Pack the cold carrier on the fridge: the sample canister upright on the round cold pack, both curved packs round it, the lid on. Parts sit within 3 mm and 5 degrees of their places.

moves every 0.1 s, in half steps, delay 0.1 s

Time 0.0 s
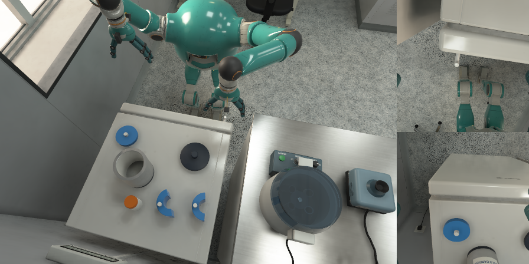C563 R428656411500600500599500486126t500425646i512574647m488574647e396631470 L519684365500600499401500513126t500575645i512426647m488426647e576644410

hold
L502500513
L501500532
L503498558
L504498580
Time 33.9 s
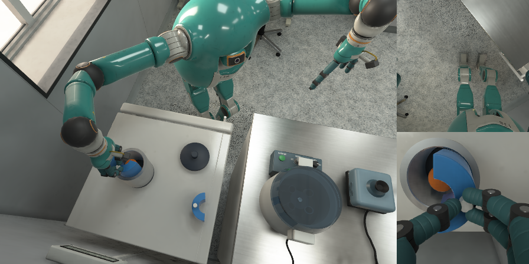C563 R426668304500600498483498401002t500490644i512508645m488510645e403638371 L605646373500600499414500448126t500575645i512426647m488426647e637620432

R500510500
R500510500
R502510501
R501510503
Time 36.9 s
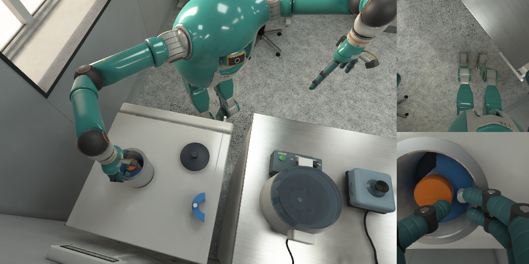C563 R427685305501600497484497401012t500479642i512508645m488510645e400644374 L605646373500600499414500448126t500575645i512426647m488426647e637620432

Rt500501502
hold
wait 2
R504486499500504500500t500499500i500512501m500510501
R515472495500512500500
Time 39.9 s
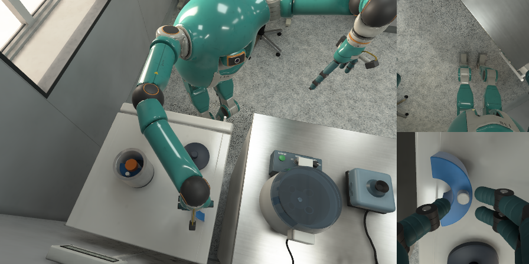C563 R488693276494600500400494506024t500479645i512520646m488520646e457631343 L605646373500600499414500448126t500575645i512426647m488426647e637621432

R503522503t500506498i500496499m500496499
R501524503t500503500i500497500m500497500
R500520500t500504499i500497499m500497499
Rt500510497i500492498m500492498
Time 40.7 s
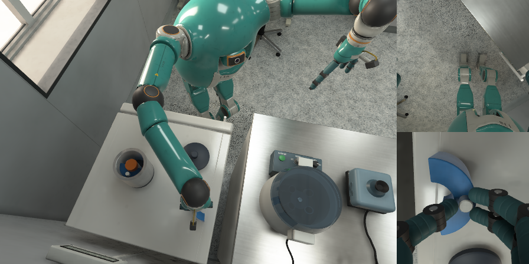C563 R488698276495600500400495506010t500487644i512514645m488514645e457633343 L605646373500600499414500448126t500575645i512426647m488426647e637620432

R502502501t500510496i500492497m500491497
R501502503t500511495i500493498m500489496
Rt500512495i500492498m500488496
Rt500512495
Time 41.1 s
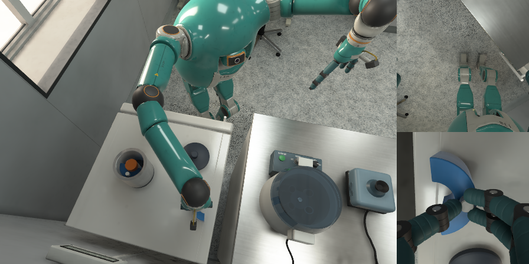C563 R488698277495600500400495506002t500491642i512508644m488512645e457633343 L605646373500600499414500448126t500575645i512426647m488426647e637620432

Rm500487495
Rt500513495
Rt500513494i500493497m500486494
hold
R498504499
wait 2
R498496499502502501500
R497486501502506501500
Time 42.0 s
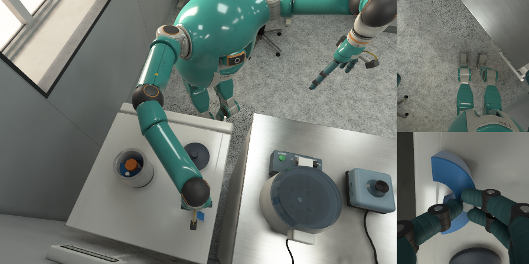C563 R488698277495600500400495506001t500491643i512507644m488512645e457633343 L605646373500600499414500448126t500575645i512426647m488426647e637620432

R494468506500518500500i500495499m500485494e495472507
R485450512500530500500t500508496i500495498m500489496e483464513
R469432523500544500500t500509496i500495498e461462516
R452426534500554500500e440464521
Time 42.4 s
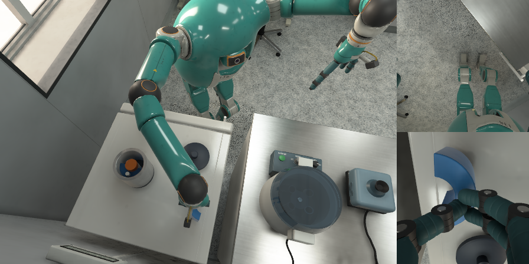C563 R486690279495600501403495522000t500495641i512504643m488508645e455628344 L605646373500600499414500448126t500575645i512426647m488426647e637621432

R439428540500558500500
R433438547502558501500t500509495i500495498
R429444552502558501500
R427448553502560501500
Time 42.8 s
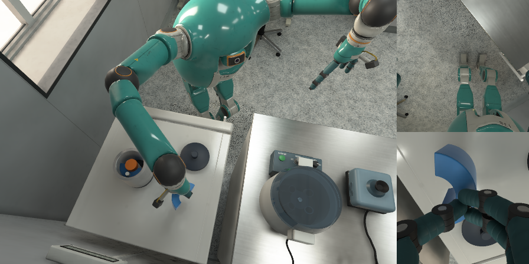C563 R475677286496600503417495556000t500496642i512504643m488508645e440621350 L605646373500600499414500448126t500575645i512426647m488426647e637620432

R424454554502560501500
R423460556502558501500
R421464555500558500500
R421466557500560500500
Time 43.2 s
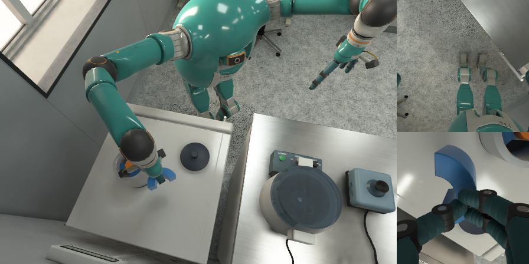C563 R457666300498600504454495588000t500496642i512503643m488508645e423621359 L605646373500600499414500448126t500575645i512426647m488426647e637620432

R418470558502560501500
R418476558502558501500
R421486555502556501500e446538547
R427498553502554501500e450528552
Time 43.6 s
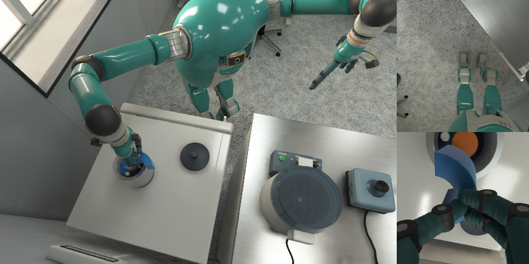C563 R440661313500600504495496600000t500496642i512503643m488508645e408629369 L605646373500600499414500448126t500575645i512426647m488426647e637620432

R446510538502542501500e463514546
R469518523502530501500e476508532
R488514511502516501500
hold
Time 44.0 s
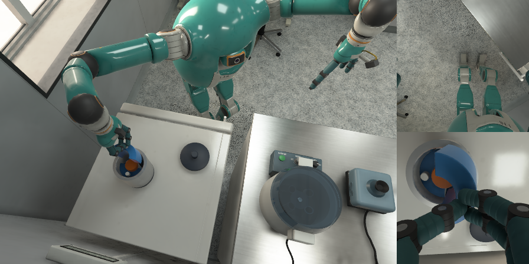C563 R430663320501600505524495597000t500496642i512503643m488508645e399634379 L605646373500600499414500448126t500575645i512426647m488426647e637620432

R500500500
hold
hold
R502498501496496501500
R502498501492494499500
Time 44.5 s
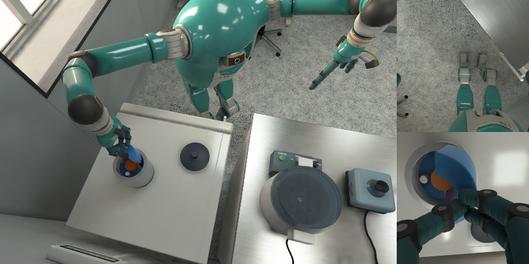C563 R430664320501600505524495597000t500496642i512503643m488508645e399634379 L605646373500600499414500448126t500575645i512426647m488426647e637620432

R501498503485492499500
R503498503482490498500
R503498503484490499500
R501498503488492498500
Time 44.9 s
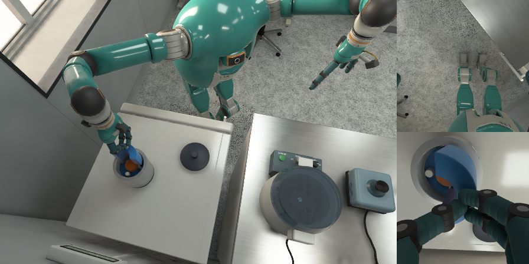C563 R431663320502600494518506598000t500496642i512503643m488508645e397636382 L605646373500600499414500448126t500575645i512426647m488426647e637620432

hold
hold
hold
R502504501499500502500
R503508499
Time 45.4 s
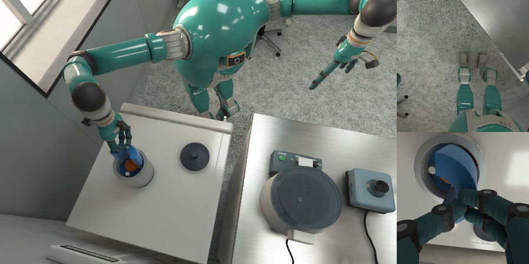C563 R431663320503599490515509598000t500496642i512503643m488508645e395638384 L605646373500600499414500448126t500575645i512426647m488426647e637620432

R501510498
R500510500498498499500
R502510501
R502510501
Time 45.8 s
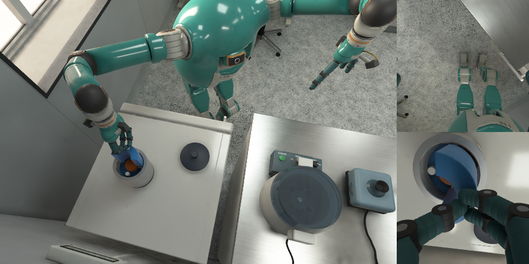C563 R431666320502599489514510598000t500496642i512503643m488508645e395638385 L605646373500600499414500448126t500575645i512426647m488426647e637620432

R501510503
R499510502
R499508502
R500508500
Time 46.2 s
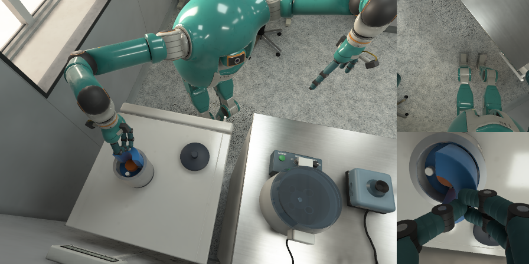C563 R431668320502599489514511598000t500496642i512503643m488508645e394639386 L605646373500600499414500448126t500575645i512426647m488426647e637620432

R500510500
R500510500
R500510500
R500510500
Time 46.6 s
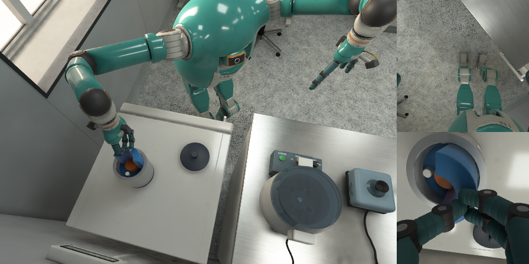C563 R431670321502599489514510598000t500496642i512503643m488508645e394640386 L605646373500600499414500448126t500575645i512426647m488426647e637620432

R500510500
R500510500
R500512500
R498514499
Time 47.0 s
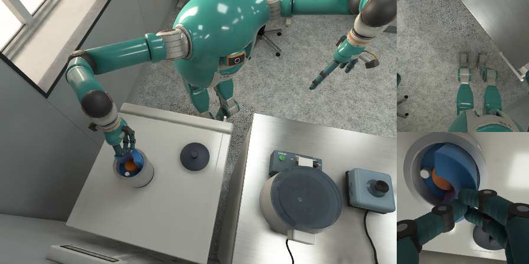C563 R432672321502599489514511598000t500496642i512503643m488508645e394640387 L605646373500600499414500448126t500575645i512426647m488426647e637620432

R498498499
hold
hold
hold
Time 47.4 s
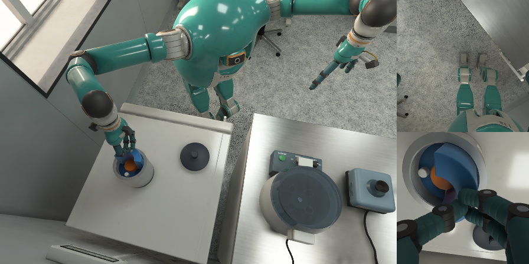C563 R432672321502599489514511598000t500496641i512503643m488509645e394640387 L605646373500600499414500448126t500575645i512426647m488426647e637621432

hold
hold
R498500499
R498504499
R498508499
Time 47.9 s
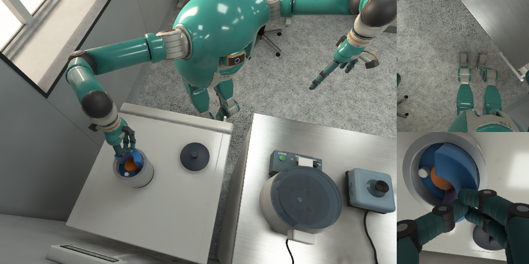C563 R432672321502599489514511598000t500496641i512503643m488509645e394640387 L605646373500600499414500448126t500575645i512426647m488426647e637620432

R500500500
R498498499
hold
hold
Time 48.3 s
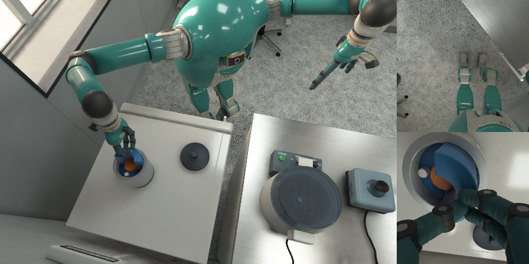C563 R432672321502599489514511598000t500496641i512503643m488509645e394640387 L605646373500600499414500448126t500575645i512426647m488426647e637621432

hold
hold
R498488499
R498476499
R500470500
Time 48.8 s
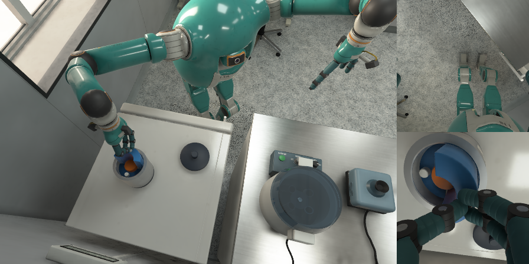C563 R431671321502599489514510598000t500496641i512503643m488509645e394640387 L605646373500600499414500448126t500575645i512426647m488426647e637621432

R500468500
R500468500
R500472500
R500482500
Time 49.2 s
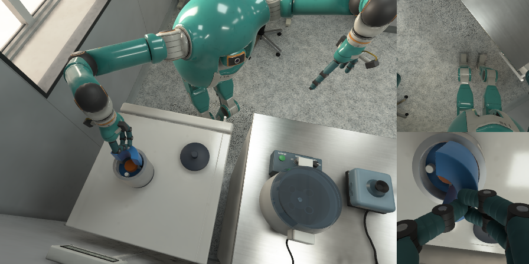C563 R431665321502599489514511598000t500496642i512503643m488508645e395639385 L605646373500600499414500448126t500575645i512426647m488426647e637620432

hold
hold
hold
R499502502499500497500
R499506502494500494500e489506519
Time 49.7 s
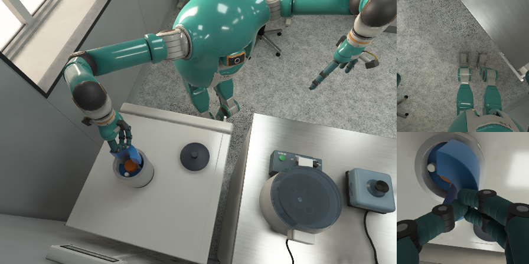C563 R431663320502599489514511598000t500496642i512503643m488508645e395639384 L605646373500600499414500448126t500575645i512426647m488426647e637620432

R497510501493498491500
R497510501493498491500e486506527
R500510500e491502520
R500510500499500497500t500505497i500497499m500493496e494502513
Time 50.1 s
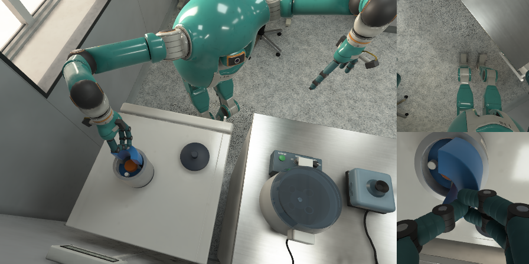C563 R431665321508598484514514598000t500497641i512503643m488508645e393640388 L605646373500600499414500448126t500575645i512426647m488426647e637620432

R500498500500500500500t500502499i500501500m500496498e501502498
R498498499t500498501i500504502m500499499
Rt500495502i500506502m500501500
R500498500t500498502i500503502m500499500
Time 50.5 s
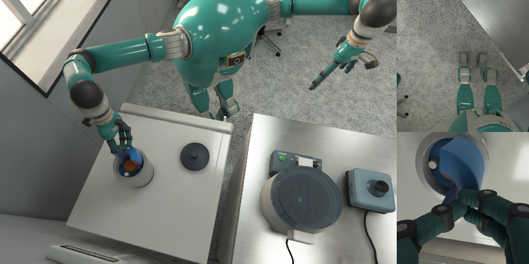C563 R431665320508598483514515598000t500495642i512504643m488508645e393640389 L605646373500600499414500448126t500575645i512426647m488426647e637621432

Rt500500501
Rt500503500i500501501m500496499
R500502500t500504499i500500501m500495499
R498504499t500504498i500499500m500494498
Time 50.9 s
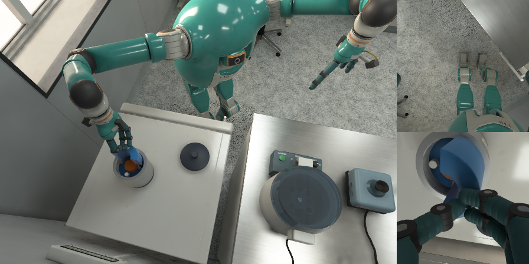C563 R431665320509598483514515598000t500494643i512504643m488508646e393640389 L605646373500600499414500448126t500575645i512426647m488426647e637621432

R500508500t500505498i500498500m500494498
R499510502501500498500t500506497i500498500m500494497
R500500500500500500500t500507497i500498500
R498500499i500498500m500494497
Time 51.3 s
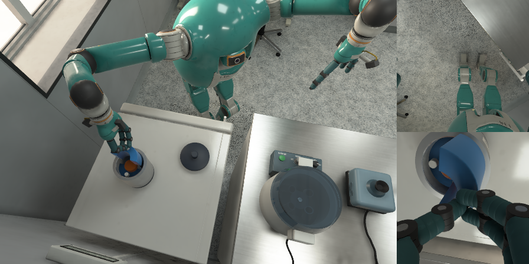C563 R431665320509598483514515598000t500495643i512502643m488505645e393640389 L605646373500600499414500448126t500575645i512426647m488426647e637621432

Rt500508496i500497499m500493497
Rt500509496i500496499
Rt500509495m500492496
Rt500510495i500495499m500491496
Rt500511494i500494498m500490495
R498496499t500512494
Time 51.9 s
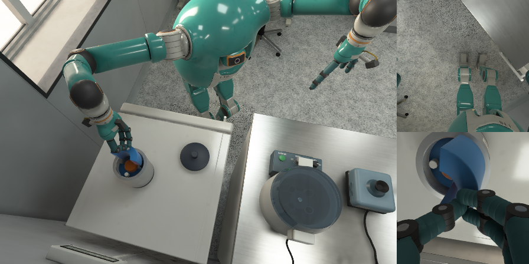C563 R431665320509598483514515598000t500495643i512502643m488506646e393640389 L605646373500600499414500448126t500575645i512426647m488426647e637621432

R498488499t500513493i500493497m500489494
R500486500501500498500
hold
R500496500
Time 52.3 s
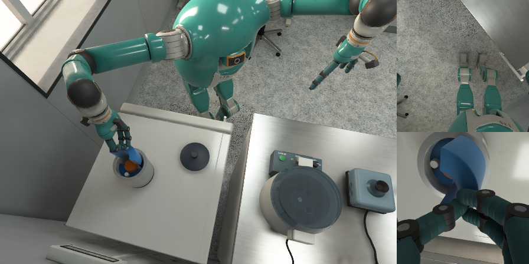C563 R431663320509598484514515598000t500496643i512502644m488506646e393640388 L605646373500600499414500448126t500575645i512426647m488426647e637621432

hold
hold
R500498500498498499500
R501498503494496500500
R501498504490492499500
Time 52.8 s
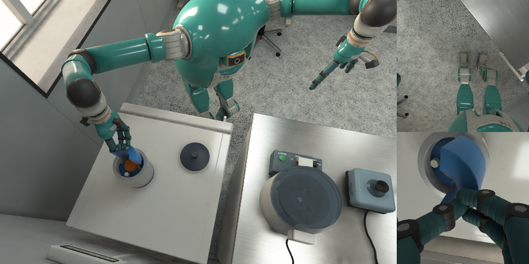C563 R431663320510598483514515598000t500496643i512502644m488506646e393640388 L605646373500600499414500448126t500575645i512426647m488426647e637621432

R498496506488490498500
R498496506488490498500
R499498504491492497500
R499498502494494498500
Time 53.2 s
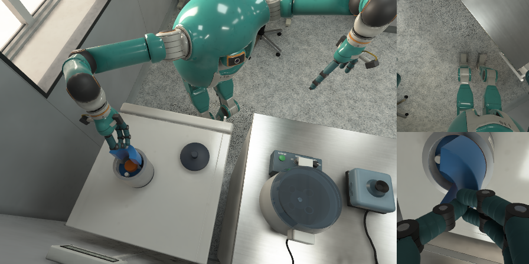C563 R431663321512596476508523597000t500496643i512502644m488506646e391643392 L605646373500600499414500448126t500575645i512426647m488426647e637621432

hold
hold
R502500501
R502504501
